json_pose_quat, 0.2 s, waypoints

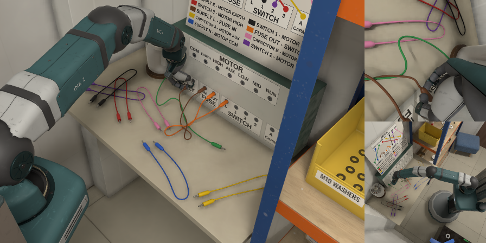R 751 -138 866, 11 -62 -78, 44 73 -52, 0, tips 17 36 106, 19 57 107, 7 45 63. Base. Camera -258 -393 1717, 69 19 -70, 27 -96 1
{"arm": {"position": [0.751, -0.138, 0.866], "rotation": [0.127, 0.196, 0.922, -0.309], "gripper": 0.000, "thumb": [0.017, 0.036, 0.106], "index": [0.019, 0.057, 0.107], "middle": [0.007, 0.045, 0.063]}, "base": [0.000, 0.000, 0.000]}

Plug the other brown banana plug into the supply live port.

{"arm": {"position": [0.756, -0.138, 0.872], "rotation": [0.134, 0.194, 0.921, -0.311], "thumb": [0.020, 0.052, 0.097], "index": [0.023, 0.040, 0.096]}, "base": [0.000, 0.000, -0.001]}
